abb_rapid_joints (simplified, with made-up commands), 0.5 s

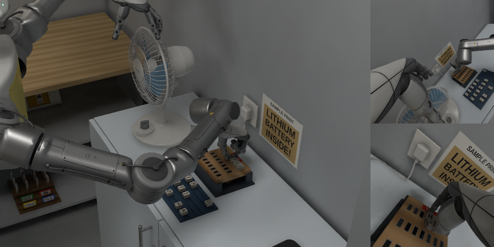R joints 66 24 -51 69 -137 67 -144, 742 23 872, 0 0 -100, 96 28 0, 6, tips 16 34 134, 18 65 135, 7 48 68, -11 46 60. L joints 103 69 -52 119 -89 101 -107, 464 144 1248, 0 0 -100, -100 0 0, 104, tips 9 10 133, 25 -112 135, 6 -113 135, -11 -113 131. Torso joints 699. Base. Camera 355 -1420 1990, 13 82 -56, 99 -16 1
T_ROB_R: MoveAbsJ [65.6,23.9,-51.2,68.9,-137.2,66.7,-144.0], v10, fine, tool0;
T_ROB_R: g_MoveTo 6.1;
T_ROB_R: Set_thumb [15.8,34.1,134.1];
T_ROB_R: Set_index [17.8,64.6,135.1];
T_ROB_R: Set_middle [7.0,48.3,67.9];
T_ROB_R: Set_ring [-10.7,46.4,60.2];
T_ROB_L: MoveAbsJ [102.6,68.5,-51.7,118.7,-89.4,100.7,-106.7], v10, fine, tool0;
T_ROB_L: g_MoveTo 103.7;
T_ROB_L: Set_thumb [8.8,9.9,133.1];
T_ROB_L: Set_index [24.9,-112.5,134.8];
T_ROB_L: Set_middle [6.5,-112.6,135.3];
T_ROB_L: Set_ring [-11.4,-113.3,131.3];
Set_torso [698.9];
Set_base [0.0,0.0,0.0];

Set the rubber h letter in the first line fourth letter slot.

T_ROB_R: MoveAbsJ [65.6,23.9,-51.2,68.8,-137.2,66.6,-144.0], v10, fine, tool0;
T_ROB_R: g_MoveTo 7.1;
T_ROB_R: Set_thumb [15.8,33.1,134.1];
T_ROB_R: Set_index [17.8,65.7,135.2];
T_ROB_R: Set_middle [6.9,48.0,67.9];
T_ROB_R: Set_ring [-10.7,46.4,60.1];
T_ROB_L: MoveAbsJ [102.6,68.5,-51.7,118.7,-89.5,100.7,-106.7], v10, fine, tool0;
Set_base [0.1,0.0,0.0];
